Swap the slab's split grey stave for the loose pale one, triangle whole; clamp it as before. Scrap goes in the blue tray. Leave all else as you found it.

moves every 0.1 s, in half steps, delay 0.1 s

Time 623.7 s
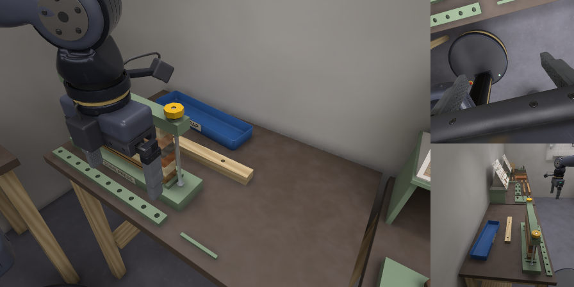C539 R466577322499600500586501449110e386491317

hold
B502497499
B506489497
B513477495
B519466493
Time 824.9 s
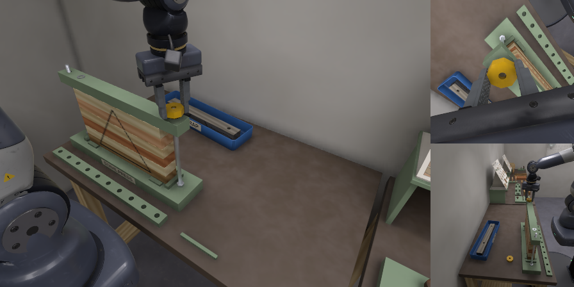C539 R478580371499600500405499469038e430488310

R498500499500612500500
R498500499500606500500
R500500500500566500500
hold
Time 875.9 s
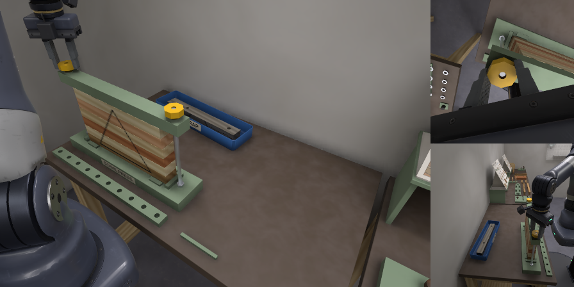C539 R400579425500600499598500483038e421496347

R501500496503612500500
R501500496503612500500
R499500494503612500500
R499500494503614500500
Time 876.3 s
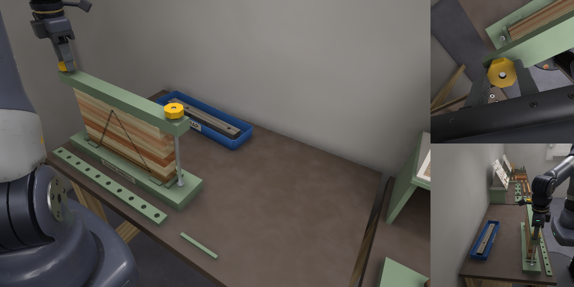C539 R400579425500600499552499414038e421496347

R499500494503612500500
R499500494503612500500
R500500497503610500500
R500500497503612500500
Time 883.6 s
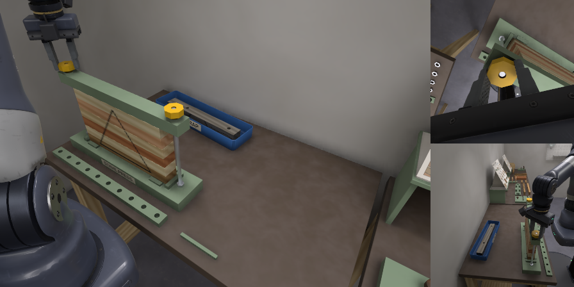C539 R400579425500600500599500517038e421496347

R501500496502528501500
R501500496502528501500
R501500496502528501500
R501500496502528501500
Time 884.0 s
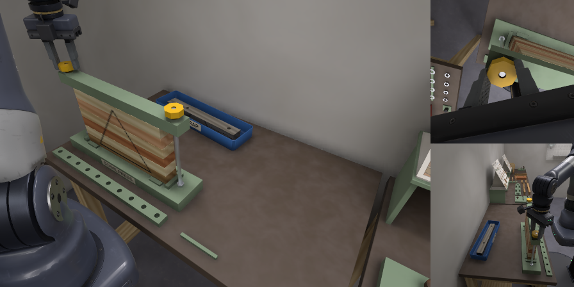C539 R400579425500600500600500495038e421496347

R501500496502528501500
R501500496502528501500
R501500496502528501500
R501500496502528501500
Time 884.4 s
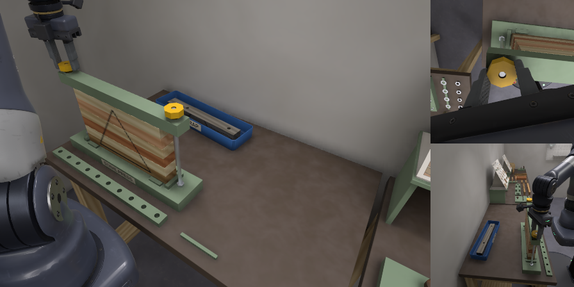C539 R400579425501600500597499478038e421496347

R501500496502528501500
R501500496502528501500
R501500496502528501500
R501498496502530501500
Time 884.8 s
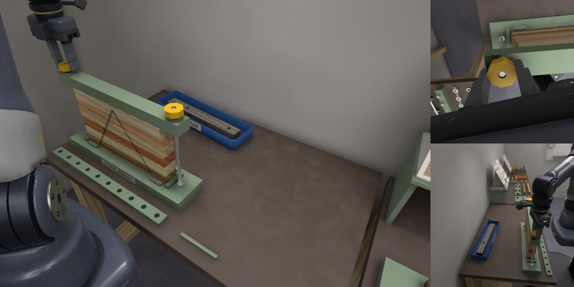C539 R400579425501600499590499457038e420496347

R501498496503530502500
R501498496503528502500
R501498496503528502500
R501498496503528502500
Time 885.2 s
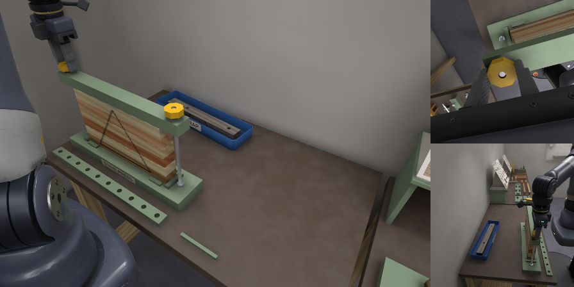C539 R400579425501600499581499442038e420496347

R501498496503528502500
R501498496503530502500
R501498496503530502500
R501498496503528502500
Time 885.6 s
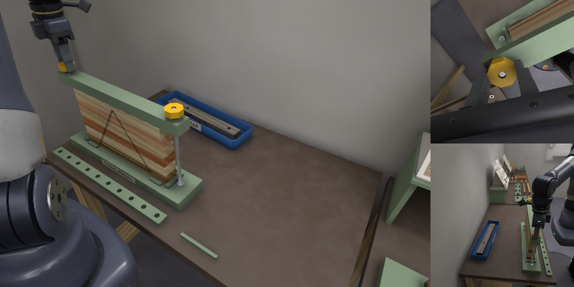C539 R400579425500600499568499426038e420496347

R501498496503528502500
R501498496503528502500
R501498496503530502500
R501498496503530502500
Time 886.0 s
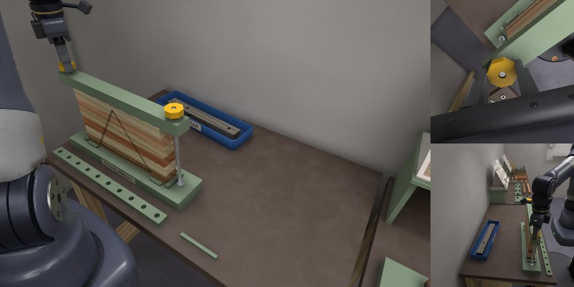C539 R400579425500600499552499415038e421496347

R501498496504528501500
R501498496504528501500
R501498496504530501500
R501498496504530501500
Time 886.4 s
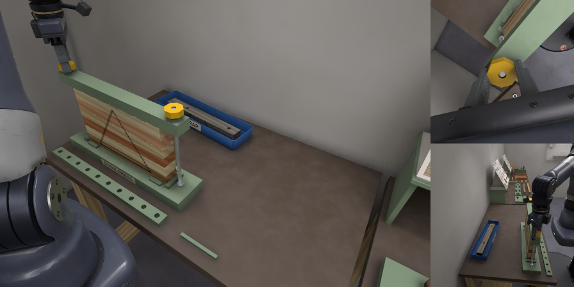C539 R400579425500600499532499405038e421496347

R501498496504530501500
R501498496504530501500
R501498496504528501500
R501498496504528501500
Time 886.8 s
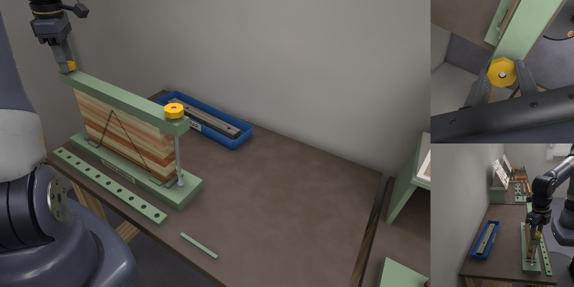C539 R400579425500600499514499401038e421496347

R501498496504530501500
R501498496503530500500
R501498496503530500500
R501498496503530500500
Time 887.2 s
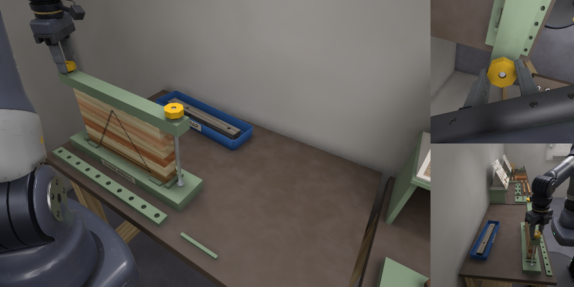C539 R400579425500600499495499400038e421496347

R501498496503530500500
R501498496503528500500
R501498496503524500500
R501498496503518500500
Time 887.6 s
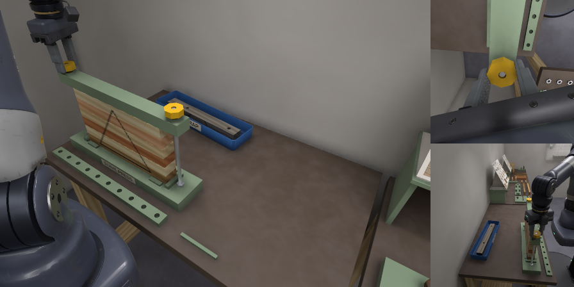C539 R400579425500600499476499403038e421496347

R501498496503514500500
R501498496503514500500
R501498496503512500500
R501498496503512500500
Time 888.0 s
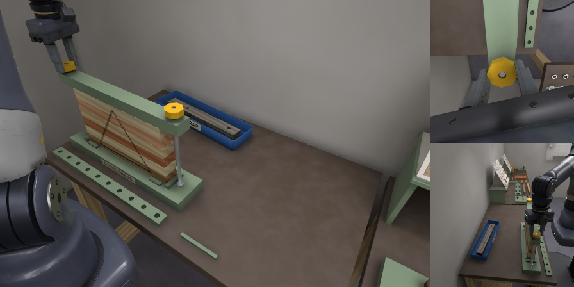C539 R400579425500600499465499406038e421496347

R501498496503512500500
R501498496503512500500
R501498496503512500500
R501498496503512500500
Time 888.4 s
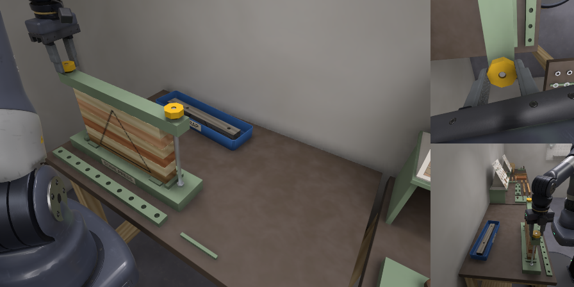C539 R400579425499600499461499408038e421496347

R500498497500500500500
hold
hold
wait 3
R501498498500500500500
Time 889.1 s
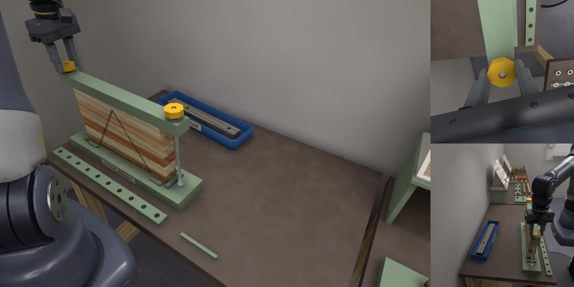C539 R400579425499600499461499408038e421496347

hold
hold
R501498498500500500520
hold
R501498498501500498500
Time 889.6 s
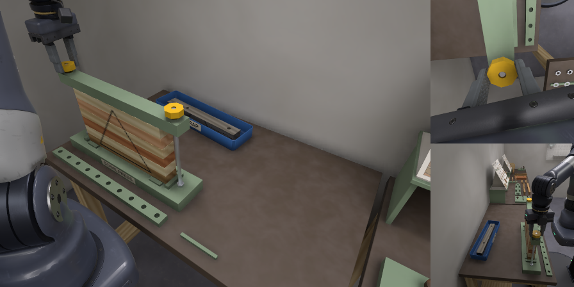C539 R400579425499600499461499408045e421496347

hold
hold
hold
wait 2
R502470497500496500500
